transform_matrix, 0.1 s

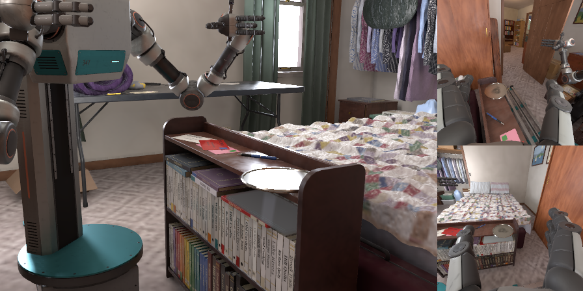R 417 -479 695, 79 61 -7, 61 -78 12, 126, tips 0 -75 145, 23 74 147, 0 74 147, -23 74 147. L 507 180 709, 37 -93 -7, -93 -37 -2, 126, tips 0 76 145, 23 -100 131, 0 -74 147, -23 -100 131. Base. Camera 967 -1225 630, -33 92 -21, 94 34 0
right matrix: -0.016 0.612 0.791 0.417 0.135 -0.783 0.608 -0.479 0.991 0.117 -0.070 0.695; gripper: 0.126; thumb: 0.000 -0.075 0.145; index: 0.023 0.074 0.147; middle: 0.000 0.074 0.147; ring: -0.023 0.074 0.147
left matrix: 0.012 -0.928 0.374 0.507 -0.070 -0.373 -0.925 0.180 0.997 -0.015 -0.069 0.709; gripper: 0.126; thumb: 0.000 0.076 0.145; index: 0.023 -0.100 0.131; middle: 0.000 -0.074 0.147; ring: -0.023 -0.100 0.131
base: 0.000 0.000 0.000

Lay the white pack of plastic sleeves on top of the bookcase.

right matrix: -0.016 0.612 0.791 0.417 0.135 -0.782 0.608 -0.479 0.991 0.116 -0.069 0.695
left matrix: 0.012 -0.927 0.374 0.507 -0.070 -0.374 -0.925 0.179 0.997 -0.016 -0.070 0.709; index: 0.023 -0.104 0.128; ring: -0.023 -0.104 0.128
base: 0.040 -0.036 -0.058
